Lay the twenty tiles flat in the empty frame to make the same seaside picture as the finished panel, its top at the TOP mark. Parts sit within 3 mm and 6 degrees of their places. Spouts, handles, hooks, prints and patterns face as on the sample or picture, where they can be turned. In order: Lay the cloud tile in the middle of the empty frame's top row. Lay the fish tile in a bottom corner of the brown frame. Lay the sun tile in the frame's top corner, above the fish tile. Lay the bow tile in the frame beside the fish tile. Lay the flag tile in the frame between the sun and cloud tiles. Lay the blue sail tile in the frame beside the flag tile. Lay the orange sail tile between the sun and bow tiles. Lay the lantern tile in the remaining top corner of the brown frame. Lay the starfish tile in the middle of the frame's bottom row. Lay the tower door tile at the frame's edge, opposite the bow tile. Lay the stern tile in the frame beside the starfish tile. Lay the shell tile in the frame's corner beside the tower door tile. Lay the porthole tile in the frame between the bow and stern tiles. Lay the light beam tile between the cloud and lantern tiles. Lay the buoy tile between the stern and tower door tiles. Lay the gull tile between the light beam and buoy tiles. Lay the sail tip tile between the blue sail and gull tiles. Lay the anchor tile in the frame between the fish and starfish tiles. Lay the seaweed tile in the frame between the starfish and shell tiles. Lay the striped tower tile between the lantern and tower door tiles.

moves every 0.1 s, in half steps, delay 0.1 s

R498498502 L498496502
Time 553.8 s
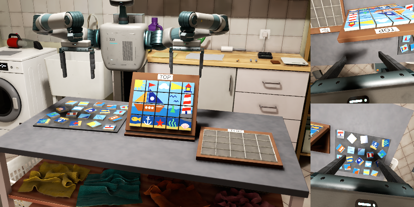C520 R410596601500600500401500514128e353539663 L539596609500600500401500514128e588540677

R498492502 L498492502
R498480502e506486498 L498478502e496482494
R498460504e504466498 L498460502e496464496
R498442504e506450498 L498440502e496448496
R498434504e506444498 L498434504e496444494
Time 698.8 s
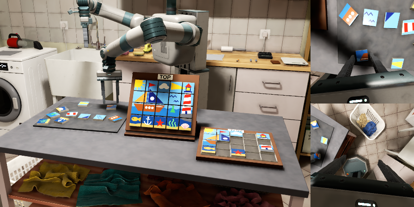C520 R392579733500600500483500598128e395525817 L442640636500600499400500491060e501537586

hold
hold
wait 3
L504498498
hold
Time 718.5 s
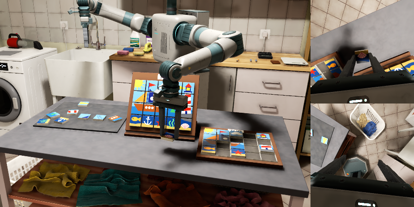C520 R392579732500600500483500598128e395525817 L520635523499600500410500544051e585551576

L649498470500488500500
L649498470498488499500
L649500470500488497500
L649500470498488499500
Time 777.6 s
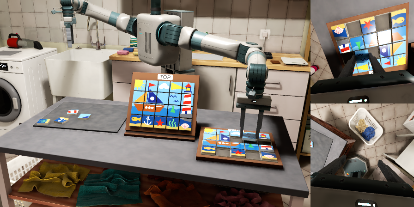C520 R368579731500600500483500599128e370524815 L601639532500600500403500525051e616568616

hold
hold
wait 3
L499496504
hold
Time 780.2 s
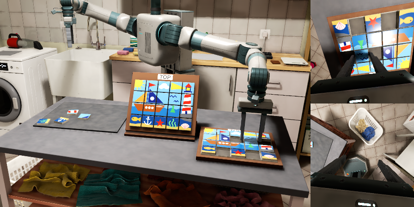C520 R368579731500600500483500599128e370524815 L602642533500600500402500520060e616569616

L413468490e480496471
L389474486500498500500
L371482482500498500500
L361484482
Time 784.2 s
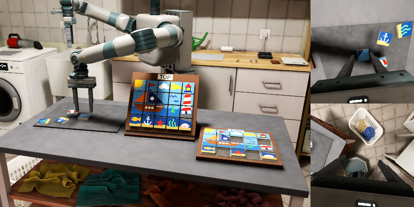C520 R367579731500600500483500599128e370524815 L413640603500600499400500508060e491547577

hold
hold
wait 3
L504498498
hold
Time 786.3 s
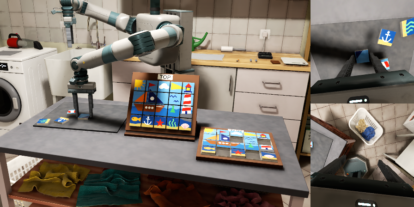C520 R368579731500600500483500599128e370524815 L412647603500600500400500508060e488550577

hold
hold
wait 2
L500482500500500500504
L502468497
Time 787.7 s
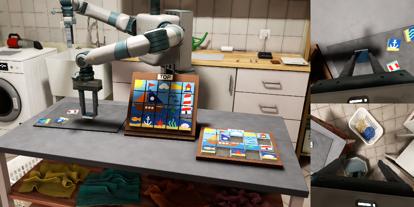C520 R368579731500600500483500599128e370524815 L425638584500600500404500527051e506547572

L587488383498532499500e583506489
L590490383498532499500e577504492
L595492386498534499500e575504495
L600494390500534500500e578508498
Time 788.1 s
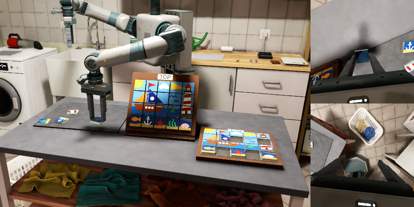C520 R368579731500600500483500599128e370524815 L439636565500600500410500544051e522548570

L605492397499532502500e581510500
L610492403497532500500e582508503
L618492415497532500500e586508507
L625494426498532499500
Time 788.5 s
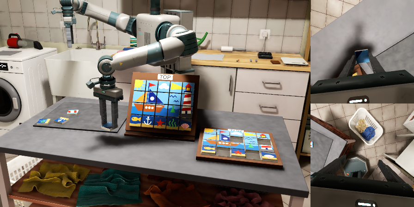C520 R368579731500600500483500599128e370524815 L455635547499600501420499560051e536549570

L634494440498532499500
L638494451498534499500
L641494464500534500500
L645496472500534500500
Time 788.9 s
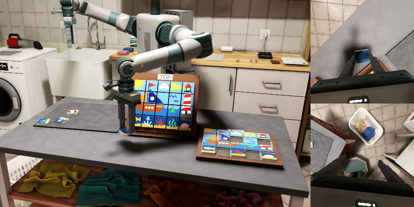C520 R368579731500600500483500599128e370524815 L476635536499600500432500574051e552551572

L645496477501532498500
L646498480498532499500
L646496480498532499500
L646498480498532499500
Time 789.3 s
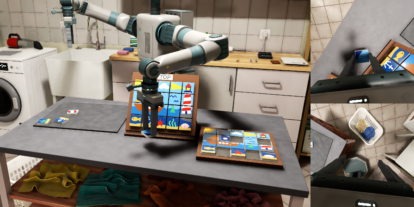C520 R368579731500600500483500599128e370524815 L500635531499600500447499585051e570554578

L647498478501532498500
L646498480501532498500e574526548
L647500481500532500500
L645500487498532499500
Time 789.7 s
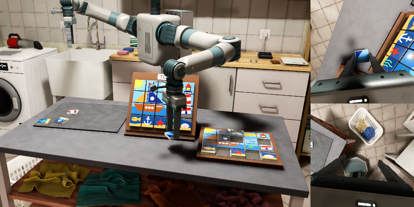C520 R368579731500600500483500599128e370524815 L524635527499600501464499593051e585557586

L646500496498534499500
L647500504498534499500
L647500514498534499500e568524562
L647502524500532500500e568526566
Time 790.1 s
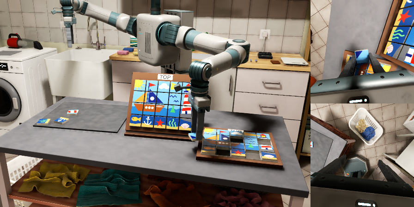C520 R368579731500600500483500598128e370524815 L547635526499600500482500598051e597562595

L644504534500532500500
L640506539501532498500
L627508539500532497500
L610508536498532499500e545508556
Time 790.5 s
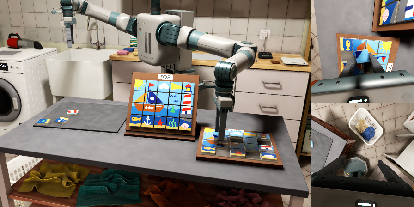C520 R368579731500600500483500599128e370524815 L571636530499600500500500600051e609566606

L583510527500528500500e531512542
L559510519500522500500
L533508510
L516504505
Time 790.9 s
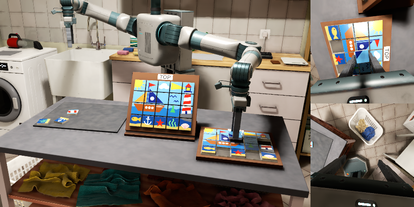C520 R368579731500600500483500599128e370524815 L586638535499600500517500599051e615567614

hold
hold
L500496503
hold
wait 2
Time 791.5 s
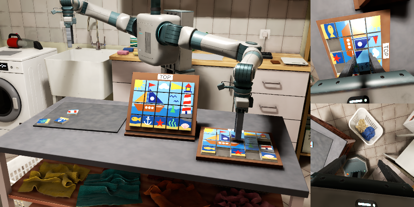C520 R368579731500600500483500598128e370524815 L588639535500600500519500598051e616567615

L499496504
hold
L499496504
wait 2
L500502503500502500500
L500508503
L500514503
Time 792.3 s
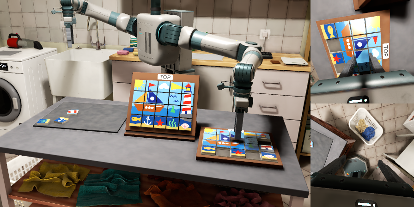C520 R368579731500600500483500599128e370524815 L588639535500600501519500598051e616567615

L500514503
L500514503
L500510503
L502506501
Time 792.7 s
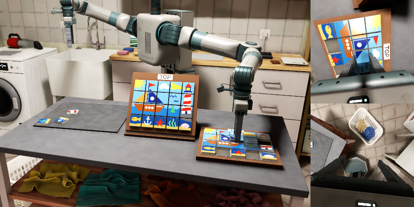C520 R368579731500600500483500599128e370524815 L588642535500600501520499598051e615568615

L502502501500500500510
L500500503500500500509
hold
L500498503
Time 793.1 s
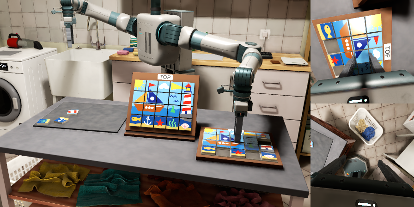C520 R368579731500600500483500599128e370524815 L588643535500600501520499598051e615568615

hold
hold
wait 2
L500484503
L496472502
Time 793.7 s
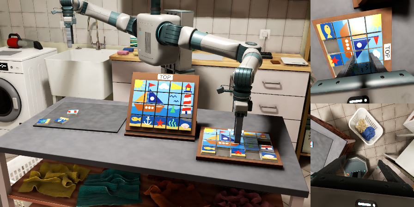C520 R368579731500600500483500599128e370524815 L588643535500600501520499598060e615568615

L475464496499502502500
L449464488
L416472477500504500500e468490457
L393478471e453492440
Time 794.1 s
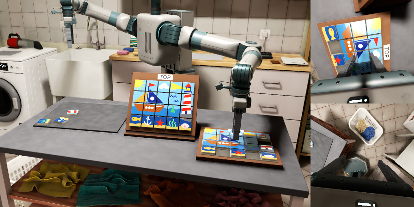C520 R368579731500600500483500599128e370524815 L585639535499600500520500598060e615566614

L375484468500504500500e442490429
L365486467500504500500e438486430
L361488472500504500500
L356488478500504500500
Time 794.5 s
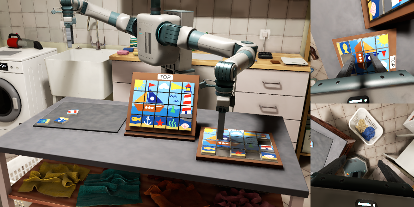C520 R368579731500600500483500599128e370524815 L566636529500600501522499597060e607565604

L356490488499504502500
L356492498499506502500
L356492508
L356492514499504502500
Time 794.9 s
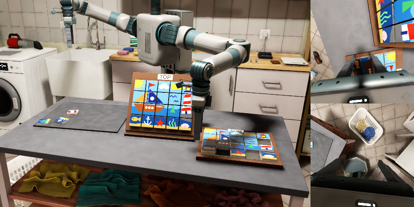C520 R368579731500600500483500598128e370524815 L543635526500600501525499597060e595561593

L355494523500504500500
L356494527500504500500
L357494530500504500500
L358496531500504500500
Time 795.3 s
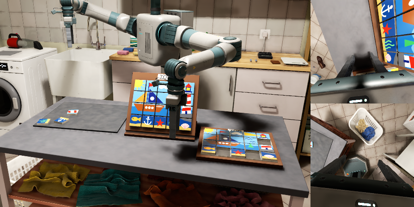C520 R368579731500600500483500599128e370524815 L519634529500600500527500596060e583557584

L358496531499504502500
Re500498497 L356496531500506503500e395476458
L357496532e389472460
L358496531500504500500e383474464
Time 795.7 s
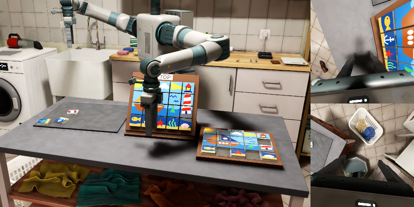C520 R368579731500600500483500599128e370524815 L496634533500600500529500596060e568554577

L359496534500504500500e380482469
L361498538500504500500e382486475
L362500546499504502500e382484481
L364500553499504502500
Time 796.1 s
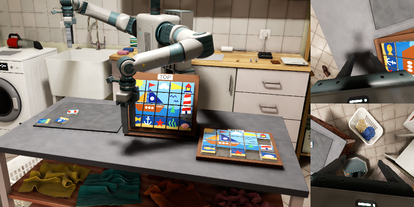C520 R368579731500600500483500598128e370524815 L472634538501600501532499595060e549550571

L368500561499504502500
L370498568499506502500
L375500574
L377500579502504501500e385492506
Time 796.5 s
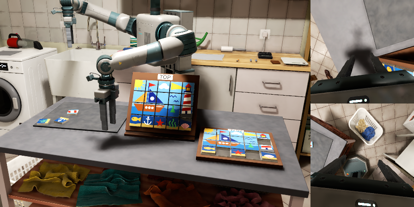C520 R368579731500600500483500599128e370524815 L453634545500600500533500594060e530549570

L380502584502504501500
L381502587502504501500
L382504588500506500500
L383504586
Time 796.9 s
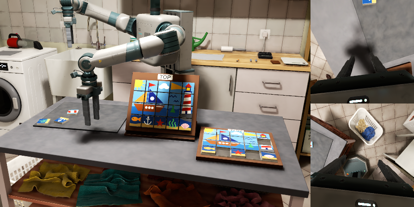C520 R368579731500600500483500599128e370524815 L430635560500600501536499593060e512548571

L383506586499504502500e380502533
L383508586499504502500
L385510588
L386510586500504503500
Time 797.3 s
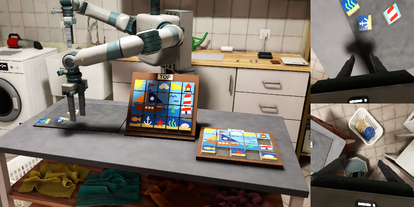C520 R368579731500600500483500599128e370524815 L411636574500600500538500592060e493548576

L395512578502504501500
L411516567502504501500e403514551
L433516549500504500500e428514543
L456518534499504502500e447514532
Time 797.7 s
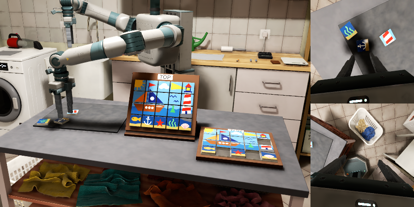C520 R367579731500600500483500599128e370524815 L393638587500600501540499591060e476550583

L477512520
hold
L499500502
hold
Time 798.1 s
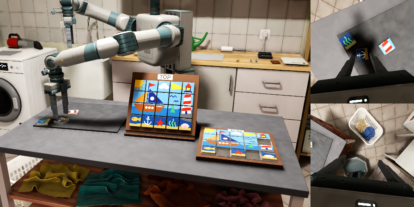C520 R367579731500600500483500599128e370524815 L387641591500600500542500591060e470552587

hold
hold
hold
L504498498
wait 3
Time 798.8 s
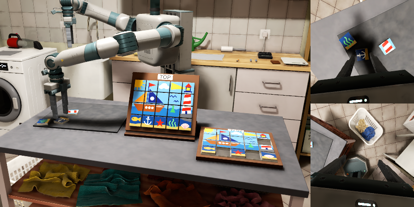C520 R367579731500600500483500599128e370524815 L387641591500600500542500591060e470552587

hold
L503508500
L504518501500498500500
L504526501
L502526501
